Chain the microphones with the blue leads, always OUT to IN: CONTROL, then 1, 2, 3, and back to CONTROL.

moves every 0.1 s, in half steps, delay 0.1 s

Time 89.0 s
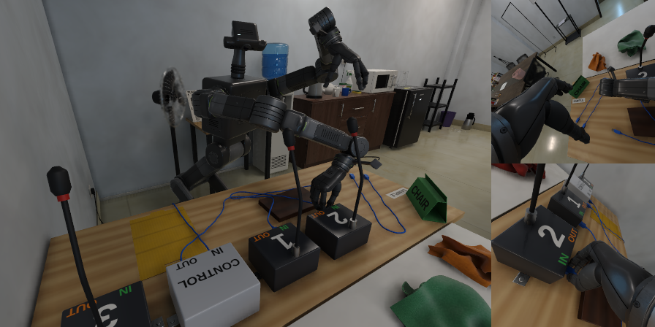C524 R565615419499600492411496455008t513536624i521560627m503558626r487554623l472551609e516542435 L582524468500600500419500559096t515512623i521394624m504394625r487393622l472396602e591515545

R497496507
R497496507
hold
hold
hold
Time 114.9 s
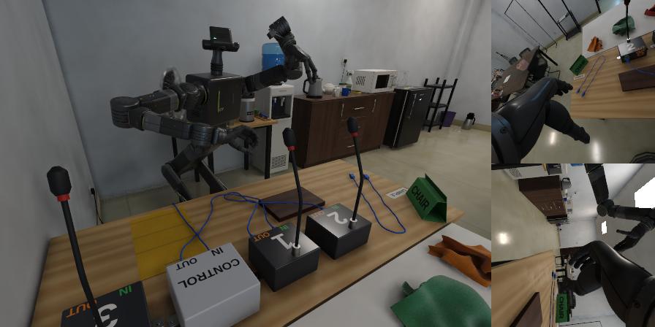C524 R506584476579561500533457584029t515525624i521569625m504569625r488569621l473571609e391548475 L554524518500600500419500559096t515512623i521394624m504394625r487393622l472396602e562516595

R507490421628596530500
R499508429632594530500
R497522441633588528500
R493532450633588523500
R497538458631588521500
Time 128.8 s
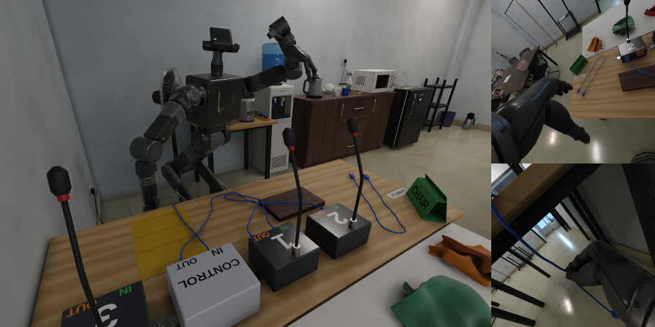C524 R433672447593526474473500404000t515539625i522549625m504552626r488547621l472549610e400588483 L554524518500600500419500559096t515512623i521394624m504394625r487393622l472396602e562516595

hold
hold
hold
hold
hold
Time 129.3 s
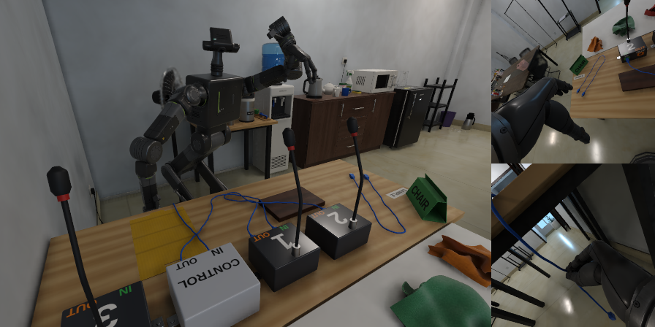C524 R433672447593526474473500404000t515539625i522549625m504552626r488547621l472549610e400588483 L554524518500600500419500559096t515512623i521394624m504394625r487393622l472396602e562516595

hold
hold
hold
hold
hold
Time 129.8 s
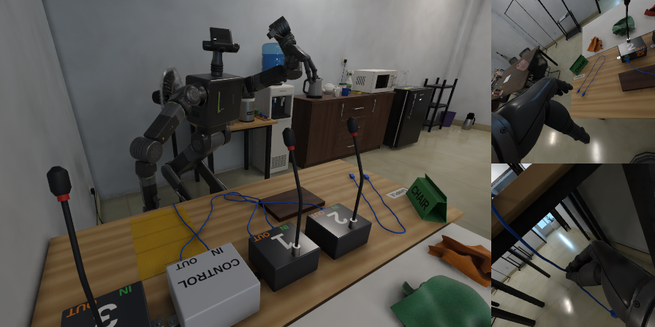C524 R433672447593526474473500404000t515539625i522549625m504552626r488547621l472549610e400588483 L554524518500600500419500559096t515512623i521394624m504394625r487393622l472396602e562516595

hold
hold
hold
R494492510
R485486518
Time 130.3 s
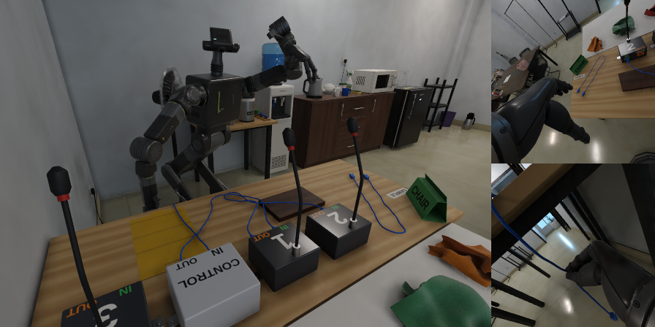C524 R433672447593526474473500404000t515539625i522549625m504552626r488547621l472549610e400587483 L554524518500600500419500559096t515512623i521394624m504394625r487393622l472396602e562516595

R475474527
R470462529500498500500e483468489
R465442529
R465428525500496500500
R463412518
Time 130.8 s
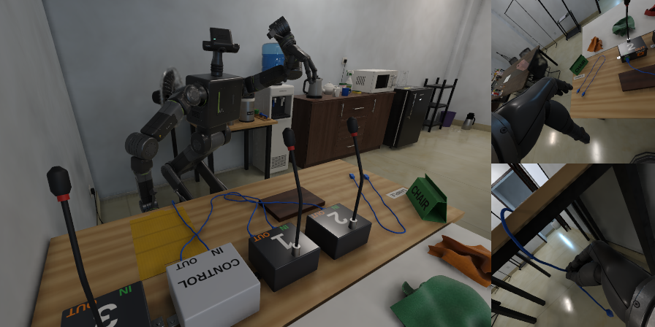C524 R426664453593526475474500404000t515539625i522549625m504552626r488547621l472549610e394578480 L554524518500600500419500559096t515512623i521394624m504394625r487393622l472396602e562516595

R465406514500496500500
R467400509498496499500
R470400506
R471398502498496499500
R472400500501496498500
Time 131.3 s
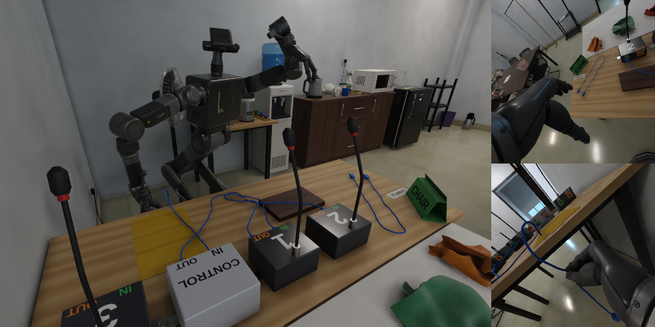C524 R418644455594526477476500403000t515540625i522549625m504552626r488547621l472549610e386560479 L554524518500600500419500559096t515512623i521394624m504394625r487393622l472396602e562516595

R473400498501494498500
R473398498t502522492
R475398497498496499500e473400530
R476398495500496500500
R477398493500496500500
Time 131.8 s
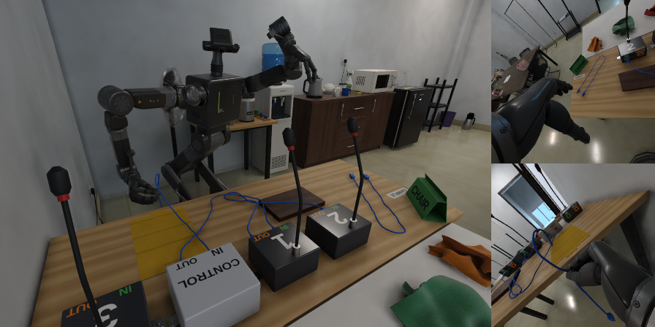C524 R412621455594526480479500402000t515540625i522549625m504552626r488547621l472549610e380536483 L554524518500600500419500559096t515512623i521394624m504394625r487393622l472396602e562516595

R475398493500496500500
R478396491498496499500
R478398490498496499500
R480398486500496500500
R480398484500496500500
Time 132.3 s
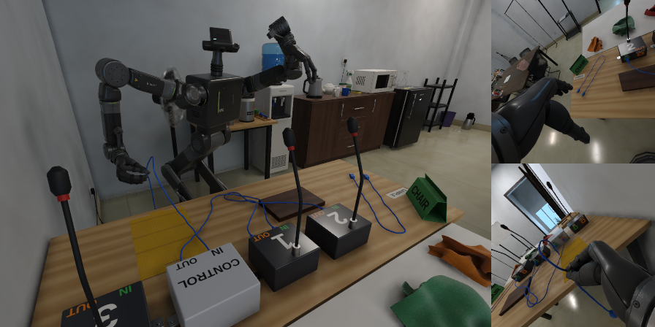C524 R406597452595526482482500402000t515540625i522549625m504552626r488547621l472549610e378513493 L554524519500600500419500559096t515512623i521394624m504394625r487393622l472396602e562516596

R480398484500496500500
R482398480
R483398476500496500500
R487402472
R490402464499496497500
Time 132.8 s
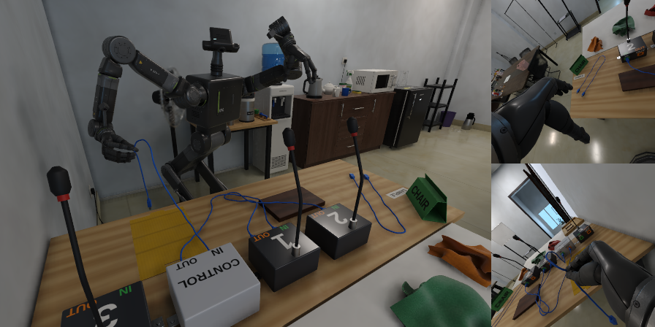C524 R402573448595526485484500401000t515540625i522549625m504552626r488547621l472549610e384495502 L554524519500600500419500559096t515512623i521394624m504394625r487393622l472396602e562516596

R496406455499496497500
R502414445e533474504
R511426433500498500500
R523444423500498500500
R531460413500496500500
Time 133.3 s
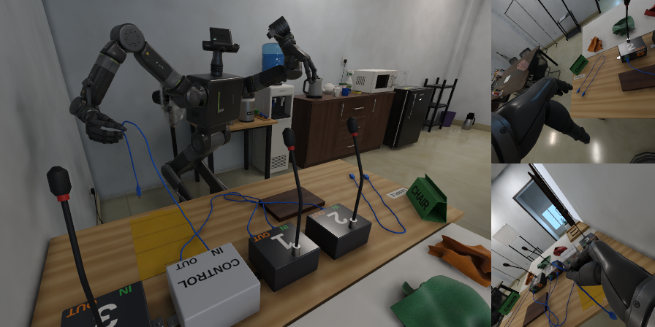C524 R401552436596526488488500401000t515540625i522549625m504552626r488547621l472549610e392486505 L554524519501600500419500559096t515512623i521394624m504394625r487393622l472396602e562516595

R539478410
R542492409500498500500
R545502410498498499500e511534450
R545508417e511540449
R545512421498498499500e511542450
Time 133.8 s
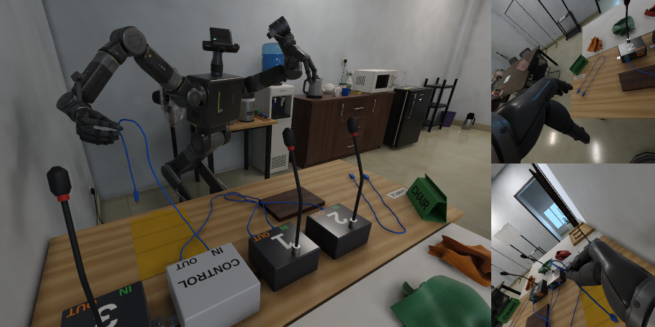C524 R411548413596526491491500400000t515540625i522549625m504552626r488547621l472549610e395492494 L554524518501600500419500559096t515512623i521394624m504394625r487393622l472396602e562516596

R542514430500498500500
R536512439
R531512448
R525510456500500500500
R523508464
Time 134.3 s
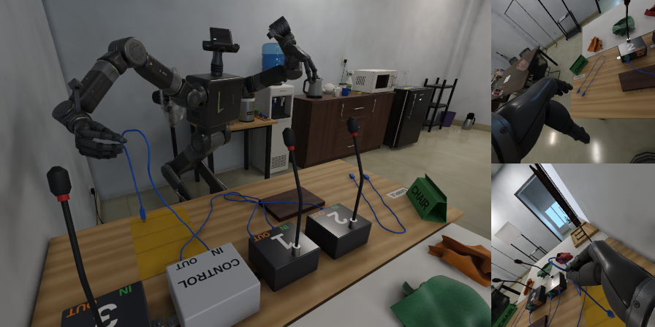C524 R419551398596526493493500400000t515540625i522549625m504552626r488547621l472549610e396499487 L554524518500600500419500559096t515512623i521394624m504394625r487393622l472396602e562516596

R516504474
R514502482
R508500490
hold
hold
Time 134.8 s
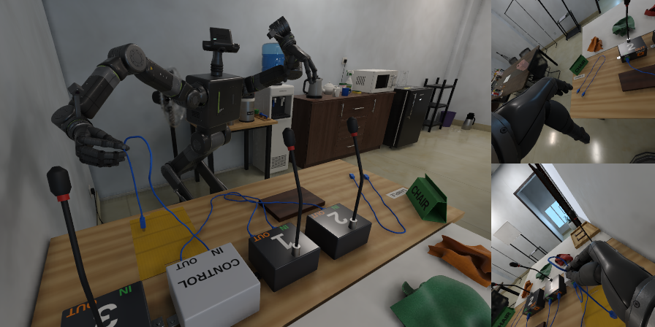C524 R423553391596526493493500400000t515540625i522549625m504552626r488547621l472549610e397504483 L554524518500600500419500559096t515512623i521394624m504394625r487393622l472396602e562516596

hold
hold
hold
R500496504
hold
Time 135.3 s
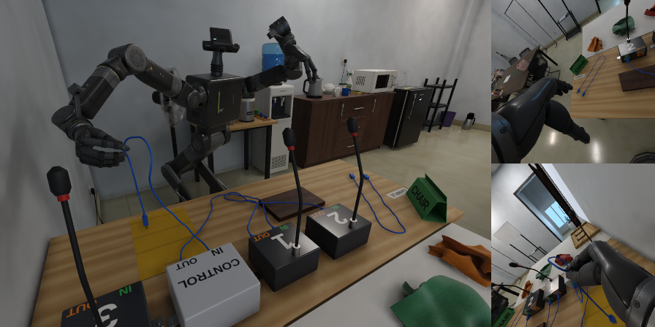C524 R423553391596526493493500400000t515540625i522549625m504552626r488547621l472549610e397504483 L554524518500600500419500559096t515512623i521394624m504394625r487393622l472396602e562516596

R500496504
hold
hold
hold
hold
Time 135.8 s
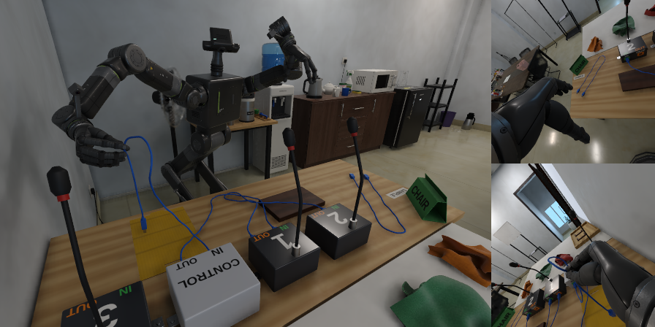C524 R423553391596526493493500400000t515540625i522549625m504552626r488547621l472549610e397504483 L554524518500600500419500559096t515512623i521394624m504394625r487393622l472396602e562516596

hold
hold
hold
hold
hold
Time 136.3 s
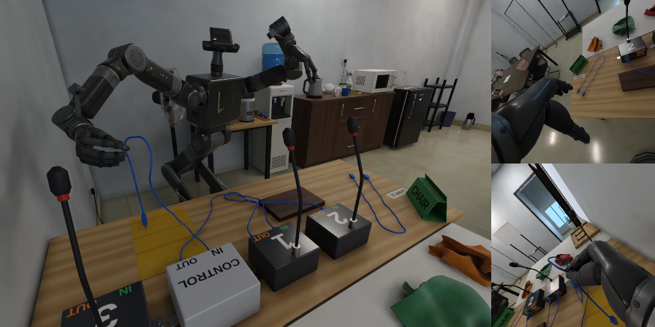C524 R423553391596526493493500400000t515540625i522549625m504552626r488547621l472549610e397504483 L554524518500600500419500559096t515512623i521394624m504394625r487393622l472396602e562516596

hold
hold
hold
hold
hold
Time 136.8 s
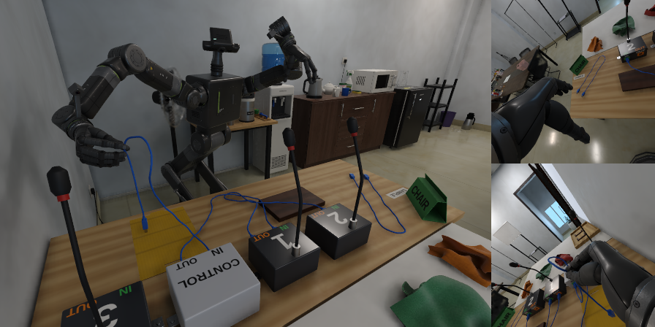C524 R423553391596526493493500400000t515540625i522549625m504552626r488547621l472549610e397504483 L554524518500600500419500559096t515512623i521394624m504394625r487393622l472396602e562516596

hold
hold
hold
hold
hold
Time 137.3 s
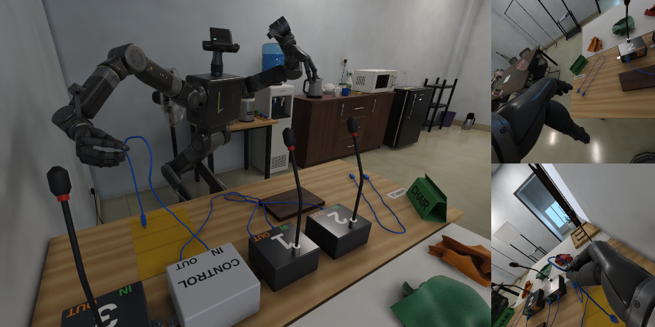C524 R423553391596526493493500400000t515540625i522549625m504552626r488547621l472549610e397504483 L554524518500600500419500559096t515512623i521394624m504394625r487393622l472396602e562516596

hold
hold
hold
hold
hold
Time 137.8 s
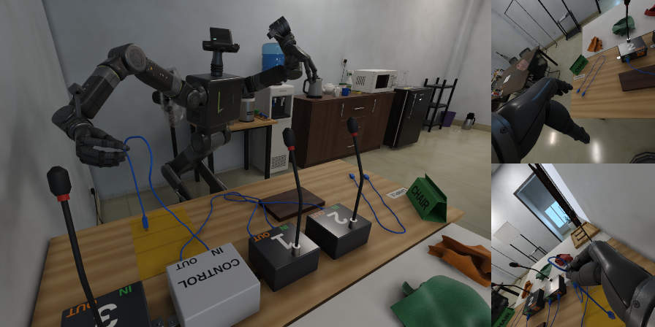C524 R423553391596526493493500400000t515540625i522549625m504552626r488547621l472549610e397504483 L554524518500600500419500559096t515512623i521394624m504394625r487393622l472396602e562516596

hold
hold
hold
hold
hold
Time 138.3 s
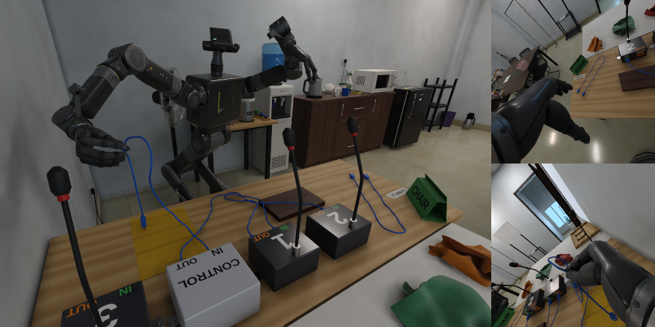C524 R423553391596526493493500400000t515540625i522549625m504552626r488547621l472549610e397504483 L554524518500600500419500559096t515512623i521394624m504394625r487393622l472396602e562516596

hold
hold
hold
hold
hold
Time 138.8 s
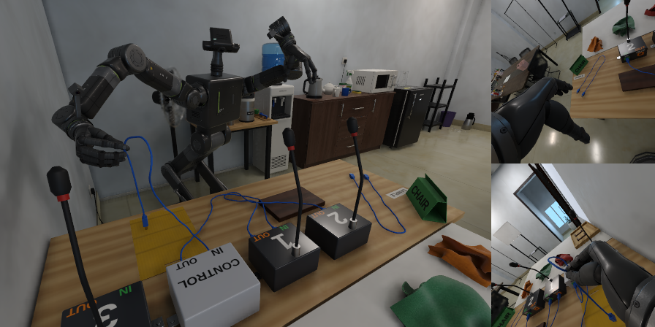C524 R423553391596526493493500400000t515540625i522549625m504552626r488547621l472549610e397504483 L554524518500600500419500559096t515512623i521394624m504394625r487393622l472396602e562516596

hold
hold
hold
hold
hold
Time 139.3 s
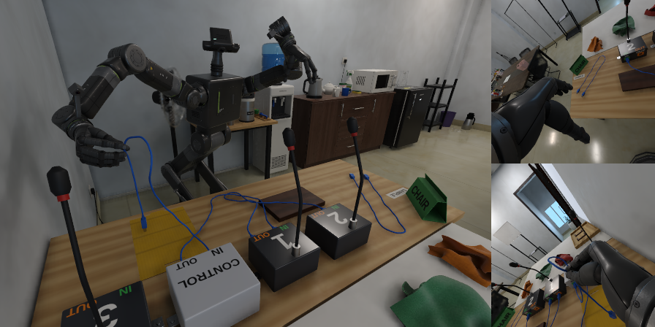C524 R423553391596526493493500400000t515540625i522549625m504552626r488547621l472549610e397504483 L554524518500600500419500559096t515512623i521394624m504394625r487393622l472396602e562516596

hold
hold
hold
hold
hold
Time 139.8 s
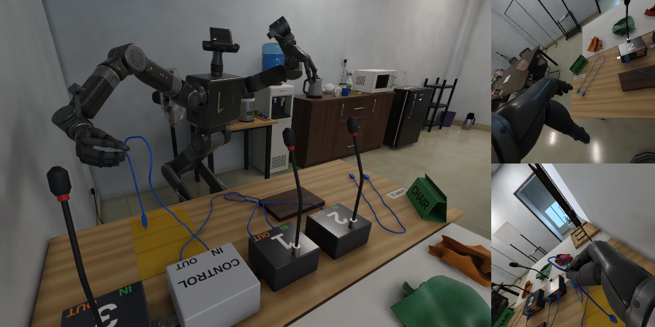C524 R423553391596526493493500400000t515540625i522549625m504552626r488547621l472549610e397504483 L554524518500600500419500559096t515512623i521394624m504394625r487393622l472396602e562516596

hold
hold
hold
hold
hold
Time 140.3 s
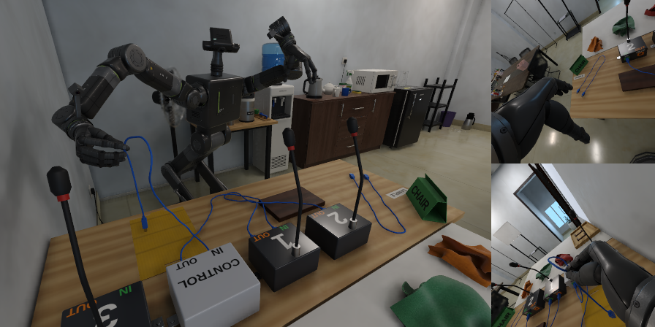C524 R423553391596526493493500400000t515540625i522549625m504552626r488547621l472549610e397504483 L554524518500600500419500559096t515512623i521394624m504394625r487393622l472396602e562516596

R500498504499498502500
R505510508496498505500
R510524513494498510500e506502496
R520538521492500516500e509494499
R529542526490500520500
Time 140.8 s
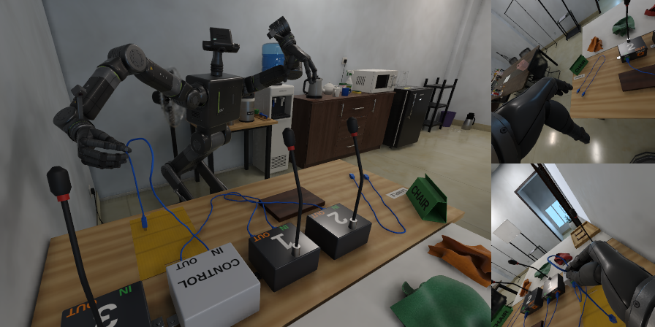C524 R424556392595530494494497400000t515540625i522549625m504552626r488547621l472549610e398504483 L554524518500600500419500559096t515512623i521394624m504394625r487393622l472396602e562516596

R536542533489498522500
R539538537487498523500
R541536539487498523500
R542538540487498523500e508484507
R542536540488498521500e509486505
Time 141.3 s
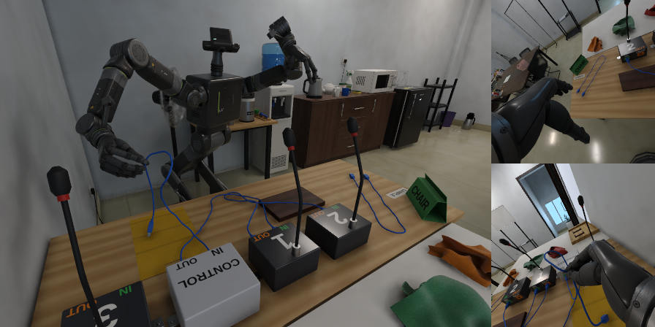C524 R433567400588546491496487401000t515540625i522549625m504552626r488547621l472549610e399499486 L554524518500600500419500559096t515512623i521394624m504394625r487393622l472396602e562516596

R542536540486498520500e507490505
R542536540484498520500
R542536540483498521500
R542536540483498521500
R542536540484498520500e508500495
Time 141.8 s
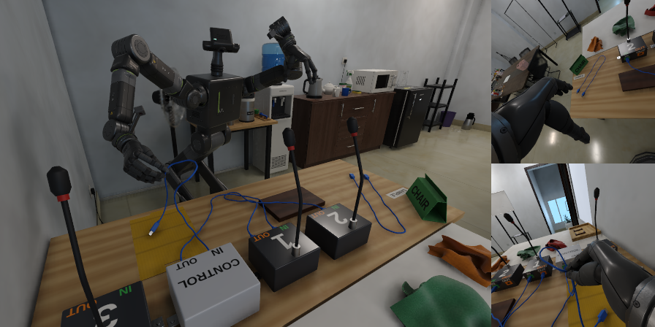C524 R442576407581557486500476403000t515541625i522549625m504551626r488547621l472549610e400497487 L554524518500600500419500559096t515512623i521394624m504394625r487393622l472396602e562516596

R542538540484498520500
R542540540484498520500
R541540537484498520500
R541542537482498519500
R539544537482498519500e523522474
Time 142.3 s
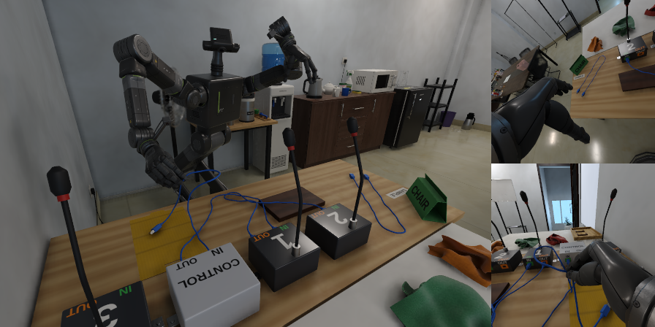C524 R452586416571567479506464407000t515541625i522549625m504551626r488547621l472549610e402498485 L554524518500600500419500559096t515512623i521394624m504394625r487393622l472396602e562516596

R537544538480498518500e524526471
R536546535481498516500e520532469
R536546535481498516500
R536548535481500516500
R536548535479498515500
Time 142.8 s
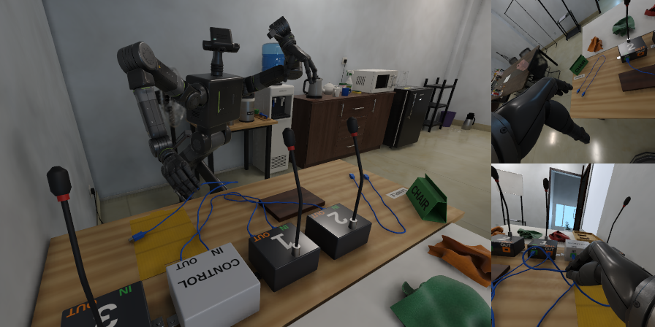C524 R461598423561573469513452413000t515541625i522549625m504551626r488547621l472549610e407505478 L554524518500600500419500559096t515512623i521394624m504394625r487393622l472396602e562516596

R535552533479498515500
R532552529480498514500e499572470
R528548528482498512500e492572476
R523542524483498511500e486570482
R518532520486498508500e485562488
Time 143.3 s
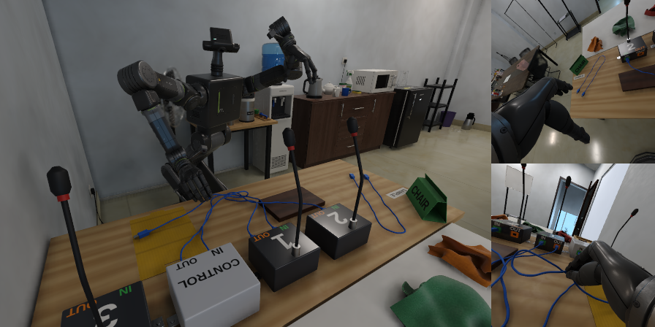C524 R468611430552574457521441422000t515541625i522549625m504551626r488547621l472549610e407520471 L554524518500600500419500559096t515512623i521394624m504394625r487393622l472396602e562516595

R511524515489500506500e486548492
R505512508e495526496
Re494510500
hold
R501496503
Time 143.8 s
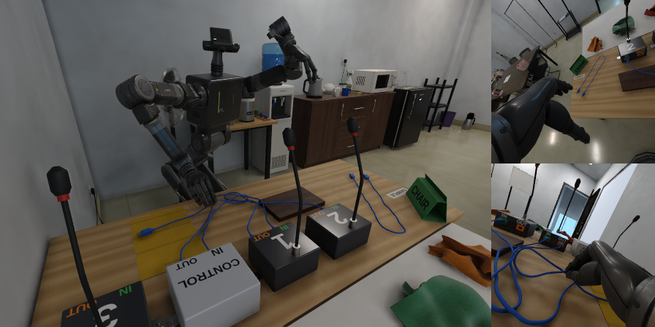C524 R471616432549573452524436427000t515541625i522549625m504551626r488547621l472549610e405530469 L554524518500600500419500559096t515512623i521394624m504394625r487393622l472396602e562516595

hold
hold
R499506502
R499516502
R499522502
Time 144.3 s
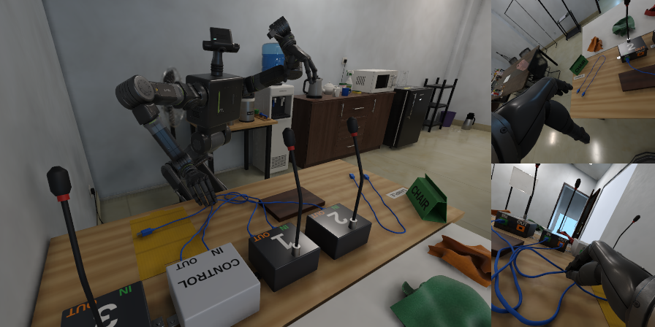C524 R471617432549573452524436427000t515541625i522549625m504551626r488547621l472549610e403532470 L554524518500600500419500559096t515512623i521394624m504394625r487393622l472396602e562516595

R499520502
Rt501514495i498495498m500498498r500503500l500504500
R499502504t500501498i499505500m500505499r500509500l499509500
Rt500492499i500514501m500509499r500509500l499513501
Rt500491499i500514500m501510500r500509500l500511500
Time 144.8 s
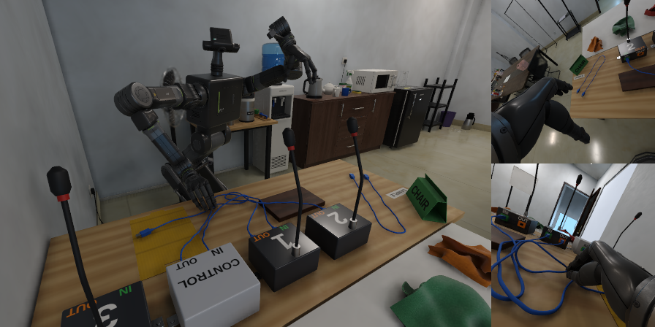C524 R471621432549573452524436427000t515541625i521549625m504553625r488551621l472553610e402536470 L554524518500600500419500559096t515512623i521394624m504394625r487393622l472396602e562516595

Rt502492500i499512499r500507500l501506499
Rt500496500i499504499m500502500
Rt500499500i500499500
Rt500501500m500499500
hold
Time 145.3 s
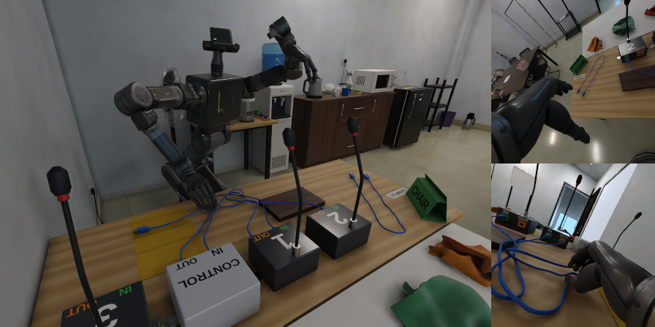C524 R471621433549573452524436427016t515531624i521562625m504562625r488561621l472563609e402536470 L554524518500600500419500559096t515512623i521394624m504394625r487393622l472396602e562516595

R499494504t500497500i500503500m500504500r500505500l500504500
R491482513t500493500i500507500m500508500r500508500l500508500
R481468523
R477442527e533422504
R475424525
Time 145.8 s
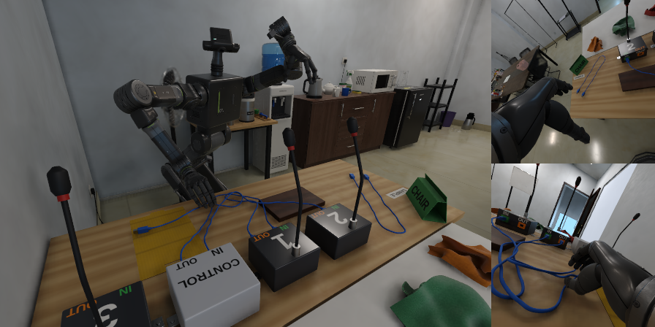C524 R468617435549573452524436427028t515525624i521568625m504569625r488569621l472571609e404528470 L554524518500600500419500559096t515512623i521394624m504394625r487393622l472396602e562516596

R482416519
R489422513
R496440505
R499456502
R499476502
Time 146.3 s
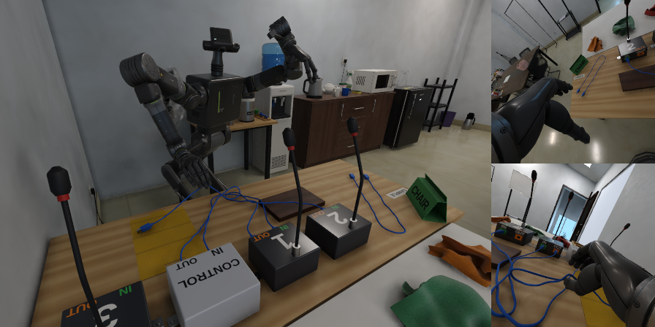C524 R465600438549573452524436427029t515525624i521568625m504569625r488569621l472571609e410509475 L554524519500600500419500559096t515512623i521394624m504394625r487393622l472396602e562516595

R499488502
hold
hold
hold
hold
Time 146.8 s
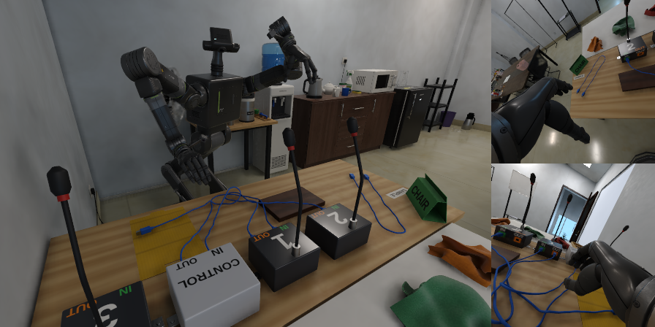C524 R465599438549573452524436427029t515525624i521568625m504569625r488569621l472571609e411508475 L554524518500600500419500559096t515512623i521394624m504394625r487393622l472396602e562516595

hold
hold
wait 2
B502499500
B510495500
B522490500
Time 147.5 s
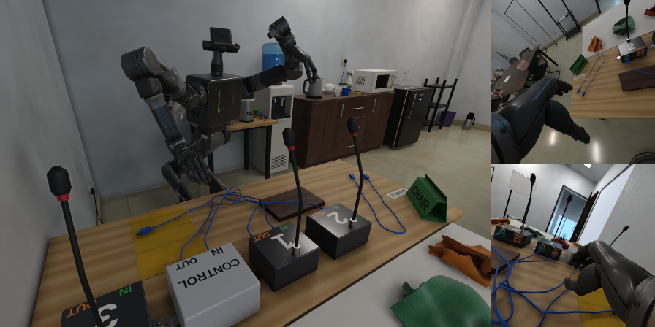C524 R465598438549573452524436427029t515525624i521568625m504569625r488569621l472571609e411508474 L554524518500600500419500559096t515512623i521394624m504394625r487393622l472396602e563516594

B535483500
B546478500
B554474500
B559472500
B560471500
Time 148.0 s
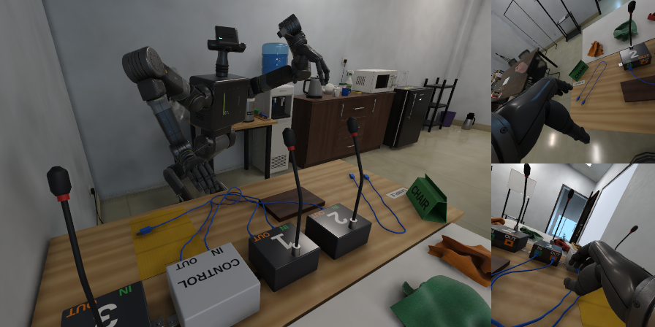C524 R475599420549573452524436427029t515525624i521568625m504569625r488569621l472571609e420508458 L563524501500600500419500559096t515512623i521394624m504394625r487393622l472396602e572516577

B558472500
B554474500
B547478500
B538482500
B527487500
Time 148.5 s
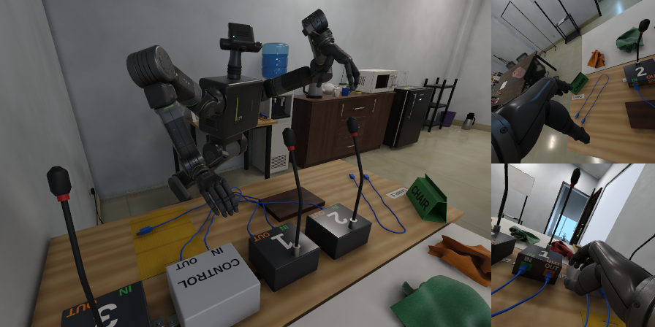C524 R490599392549573452524436427029t515525624i521568625m504569625r488569621l472571609e435508430 L579525472500600500419500559096t515512623i521394624m504394625r487393622l472396602e587516550

B514493500
hold
hold
hold
hold
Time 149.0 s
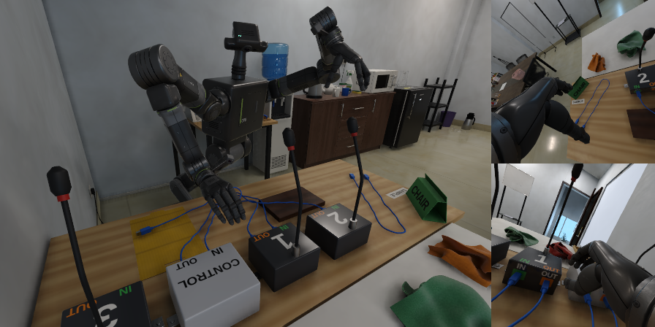C524 R494598385549573452524436427029t515525624i521568625m504569625r488569621l472571609e439507423 L582524466500600500419500559096t515512623i521394624m504394625r487393622l472396602e591515543

hold
hold
hold
hold
hold
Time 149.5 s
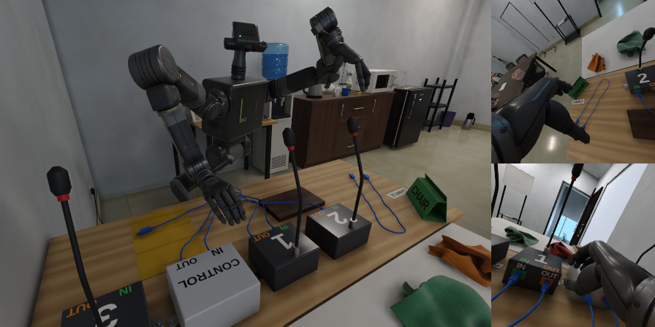C524 R494599385549573452524436427029t515525624i521568625m504569625r488569621l472571609e439508423 L583524465500600500419500559096t515512623i521394624m504394625r487393622l472396602e591516543

hold
R499496502500498500500
R490492503502486501500
R481488505503474503500
R470486506504464506500
